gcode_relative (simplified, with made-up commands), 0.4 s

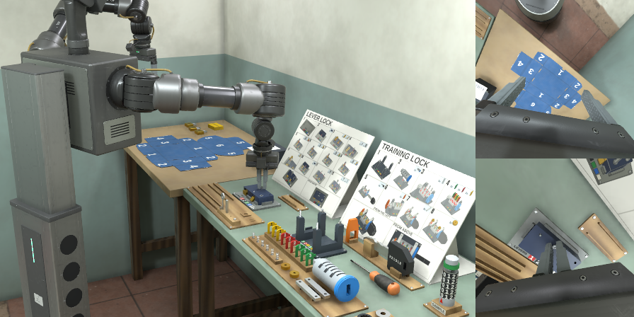R 543 -330 851, 0 -1 -100, 50 -86 0, 8. L 561 292 1159, 0 0 -100, 0 100 0, 110. Base. Camera -1046 -1542 1609, 73 61 -31, 64 -77 0

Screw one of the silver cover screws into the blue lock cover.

T1 G91 G1 X-0.6 Y-0.5 Z-0.1 A0.1 B0.1 C-45.2 S0.0
